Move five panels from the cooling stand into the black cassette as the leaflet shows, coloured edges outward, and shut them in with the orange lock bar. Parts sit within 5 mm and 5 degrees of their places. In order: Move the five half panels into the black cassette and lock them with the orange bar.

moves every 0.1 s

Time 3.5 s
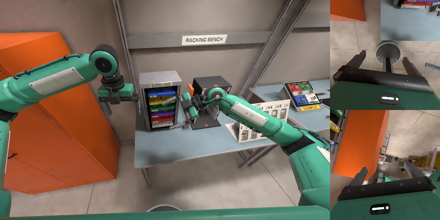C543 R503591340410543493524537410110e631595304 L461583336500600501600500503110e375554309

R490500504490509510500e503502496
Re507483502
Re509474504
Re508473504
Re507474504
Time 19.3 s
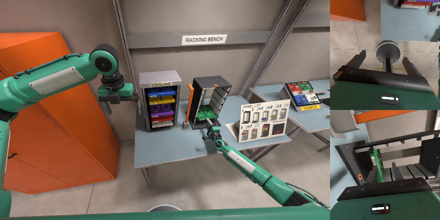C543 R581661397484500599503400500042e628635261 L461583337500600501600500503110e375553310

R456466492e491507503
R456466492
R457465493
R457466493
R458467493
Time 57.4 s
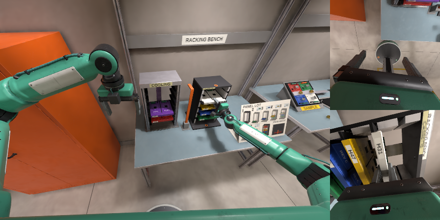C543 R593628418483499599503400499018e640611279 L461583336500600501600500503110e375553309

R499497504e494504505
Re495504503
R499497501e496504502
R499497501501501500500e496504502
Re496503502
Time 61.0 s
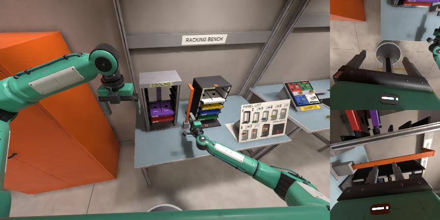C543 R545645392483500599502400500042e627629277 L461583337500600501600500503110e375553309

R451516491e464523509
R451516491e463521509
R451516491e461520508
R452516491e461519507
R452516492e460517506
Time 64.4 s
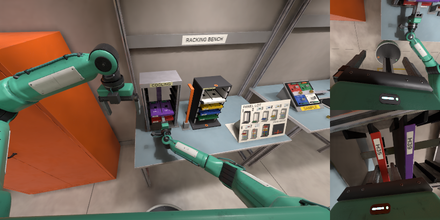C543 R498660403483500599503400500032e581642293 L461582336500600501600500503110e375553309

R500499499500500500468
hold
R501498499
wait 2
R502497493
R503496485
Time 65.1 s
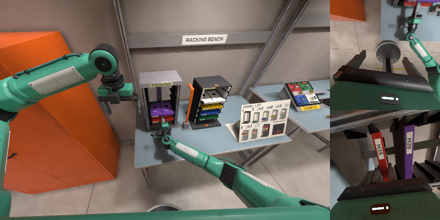C543 R498660401483501599503400501018e581642292 L461583336500600501600500503110e375553309

R505496472501500501500
R507496461
R509497452e522509475
R509497448e522508474
R509498447e521507472
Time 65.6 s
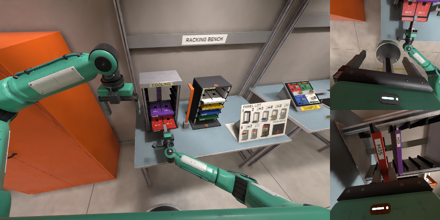C543 R502659378483501599503400501018e592647281 L461582336500600501600500503110e375553309

R509498447e520506471
R511497448e520505471
R513496451e522503473
R521491462e526497478
R529486476e531491484
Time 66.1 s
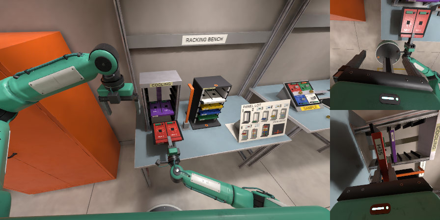C543 R511657354483501599503400501018e604648266 L461582337500600501600500503110e375553310

R538481491e536484491
R545477502e540479496
R549474507e542474498
R548474507e541472498
R548474507e539470497
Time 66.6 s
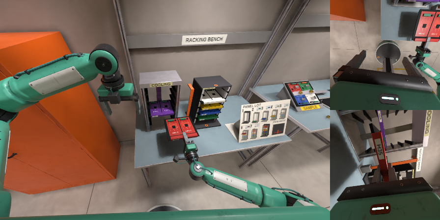C543 R534645356483501598503400501018e626636262 L461583337500600501600500503110e375553310

R548475507e538468495
R548474508e536465494
R547474507e534462494
R547474507502501500500e532460493
R548474507
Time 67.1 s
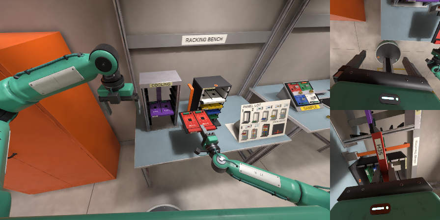C543 R560633360483500599503400500018e646616258 L461583337500600501600500503110e375554310

R547475507
R547475507
R548474507
R547475507502501500500
R546475507
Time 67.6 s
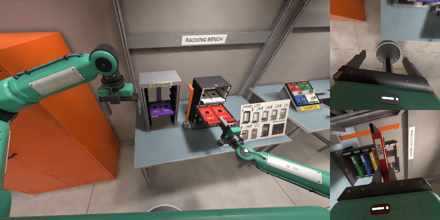C543 R586620364483499599503400500018e659591251 L461583337500600501600500503110e375554310

R545475508
R537478513
R527483518
R514489521
R503494520
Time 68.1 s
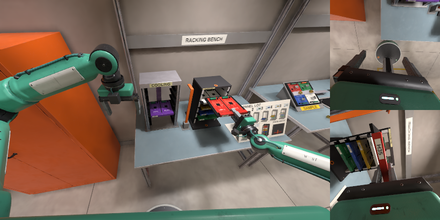C543 R601613372483499599503400500018e663578249 L461583337500600501600500503110e375554310

R498496514
R497497506
R498497502
R498498501
hold
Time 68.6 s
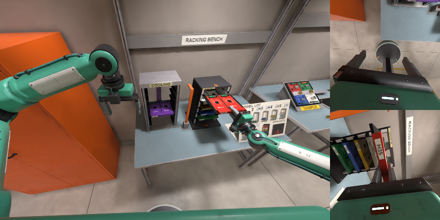C543 R600612377484499599503400499018e662583251 L461583337500600501600500503110e375554310

hold
hold
R499497499
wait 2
R498497498
R497497498
hold
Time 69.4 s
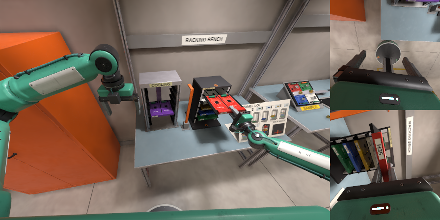C543 R600612377484499599503400500018e662583251 L461583337500600501600500503110e375554310

hold
hold
R498498504501499499500
R496499510
R495499516e495513513
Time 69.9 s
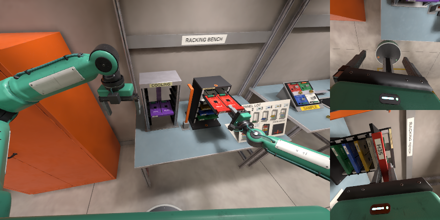C543 R599613380483499598502400500018e661585253 L461583337500600501600500503110e375554310

R496498521e493515517
R494497527e490521520
R493498532
R492498538
R491497543
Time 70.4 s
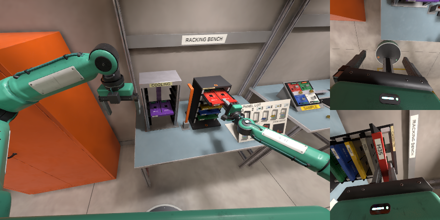C543 R596612398483499598502400500018e655594264 L461582337500600501600500503110e375553310

R491497544
R491497542
R493497535
R494497525
R496497516
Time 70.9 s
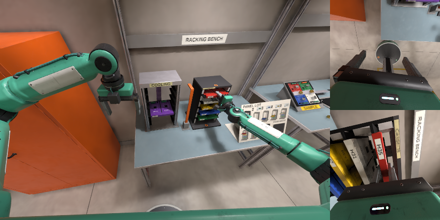C543 R593612417483499598502400500018e646602279 L461582336500600501600500503110e375553309

R497497509
R498497504
hold
hold
hold
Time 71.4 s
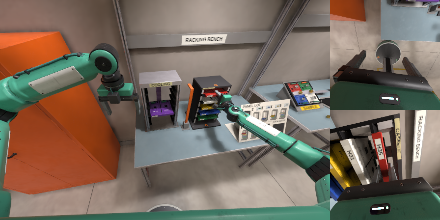C543 R593612419483499598502400500018e644603282 L461582337500600501600500503110e375553310

R499498500
hold
hold
R498498500
R498499500500500500516
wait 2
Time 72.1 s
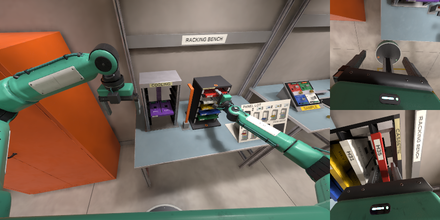C543 R592612420483499598502400500034e644603282 L461582337500600501600500503110e375553309

hold
R500499496500500500508
R501498491500500499500
R502498483
R504498471
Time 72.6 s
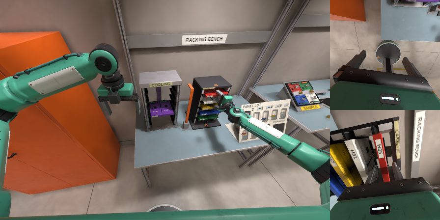C543 R593612414483500599502400500042e646602279 L461582336500600501600500503110e375553309

R505498465500500501500
R502497468498502502500
R498496475496504504506
R494494483493506507500
R491493489491507509500
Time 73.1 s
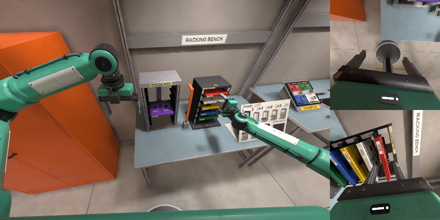C543 R593610401489506599510401507048e653595271 L461582337500600501600500503110e375553310

R489491493490508510500
R487492495489508511500
R486492497489509511500
R487491497489509511500e492496520
R486492497489509511500e492495521
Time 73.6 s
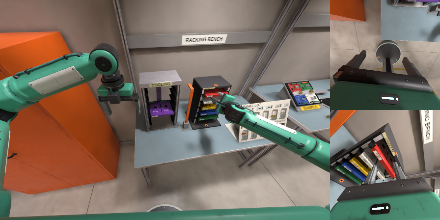C543 R586607399501525597532408524048e651592278 L461582337500600501600500503110e375553309

R486492497489509511500e490499521
R486492497488509511500
R486491496489508510500
R487491496489508510500
R487491496489509511500
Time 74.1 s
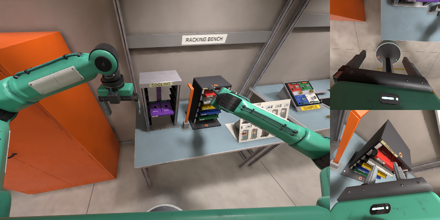C543 R579603398509547588554424535048e646591288 L461582337500600501600500503110e375553309

R486492497489509511500
R485492497489509510500
R485491496489509510500
R485491495489509511500
R486491495489509511500
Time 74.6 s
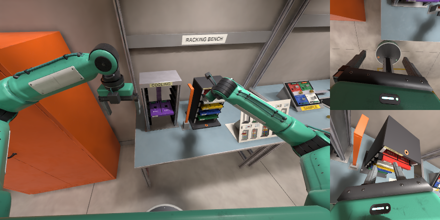C543 R571599396511566575574444538048e637592300 L461582336500600501600500503110e375553309

R485492496489509511500
R485491496489509511500
R484491496489508510500
R484490498490508510500
R483491500489509511500
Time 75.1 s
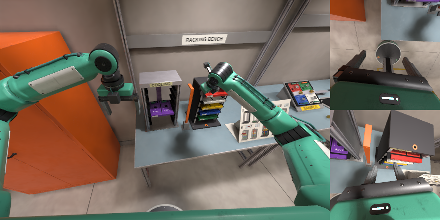C543 R563595395506581558588469535048e627591310 L461582336500600501600500503110e375553309

R482490501489509511500
R482490503489509510500
R481489507489509511500
R480490510490508511500e474489520
R480490513491508509500e478482518
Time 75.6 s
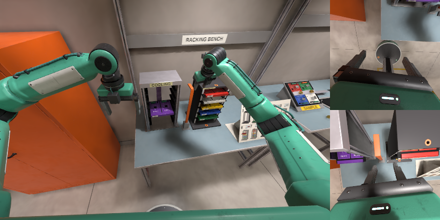C543 R553590399497592539597493524048e614588320 L461582336500600501600500503110e375553309

R483490514492507508500e481480516
R488492511495504506500e486486511
R493495506497502503500e489494507
R497497502499501501500
hold
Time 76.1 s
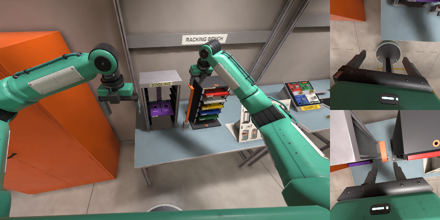C543 R548587404492594532598502518048e607581326 L461582336500600501600500503110e375553309

hold
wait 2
R501500499
R502500499
R502500498
hold
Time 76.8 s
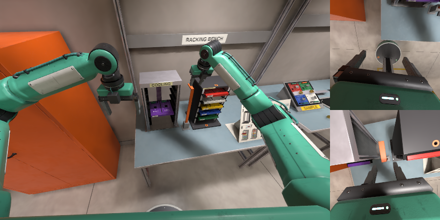C543 R549587404492594533598502518048e608581325 L461582336500600501600500503110e375553309

hold
R500500499
R500505500
R499511501500501500500
R498520503
R497526505500501500500
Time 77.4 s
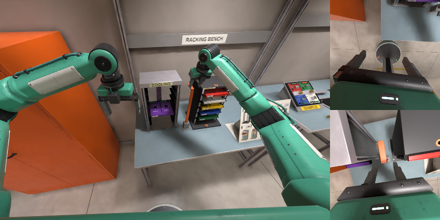C543 R548593405493594533599502517048e607584325 L461582336500600501600500503110e375553309

R498527507
R498524507
R499519505
R499514503
R500506501
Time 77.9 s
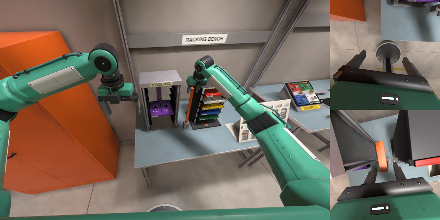C543 R547605408493594532599502517048e606589324 L461582336500600501600500503110e375553309

hold
hold
R500499499500500500460
R500499499500500500460
R500499499500500500460
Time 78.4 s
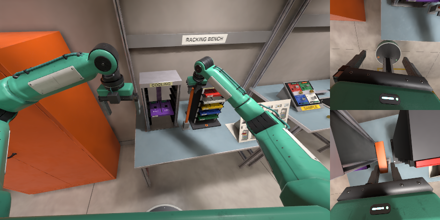C543 R547605409493594532599502517022e606590324 L461582336500600501600500503110e375553309

R500499499500500500478
hold
hold
R500492499
R500484499
R500471499
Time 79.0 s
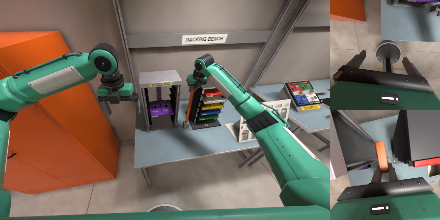C543 R547601409493594532599502517020e605588324 L461582336500600501600500503110e375553309

R500464499
R501462498
R504468496501500500500
R512480491e509491498
R521493484e520501490
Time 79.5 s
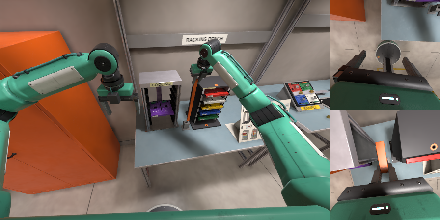C543 R551587406493594533599501517020e606581326 L461582336500600501600500503110e375553309

R533501479501500500500e530507483
R543506479
R549511488
R551517499
R550519507
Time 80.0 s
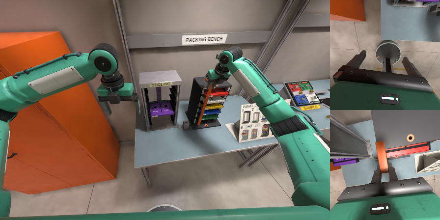C543 R574593402493594534599502517020e623585315 L461582336500600501600500503110e375553309

R549519509
R543516508
R535512507
R525507506
R515503505
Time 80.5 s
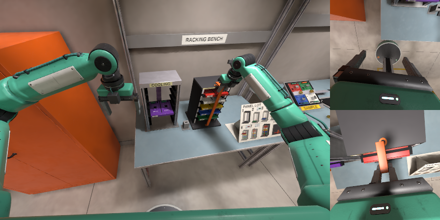C543 R593601407493594534599502517020e630587309 L461582336500600501600500503110e375553309

R507500502
hold
hold
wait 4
R498497498
hold
